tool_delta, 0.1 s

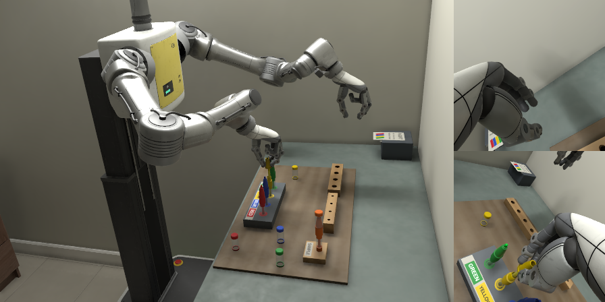R 71 628 1249, 2 100 1, 97 -2 24, 8, tips 16 36 134, 27 58 135, 6 61 135, -11 47 61. L 370 535 1366, 0 100 0, -96 0 28, 28, tips 15 -29 134, 26 -72 136, 7 -73 135, -11 -44 71. Camera 793, -4 42 91, 100 10 0

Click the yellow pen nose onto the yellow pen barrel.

R501500520500500500492t497510497i498495498m500496498r500500500 L500500500500500500501t500500500i500500500m500501499r500500500
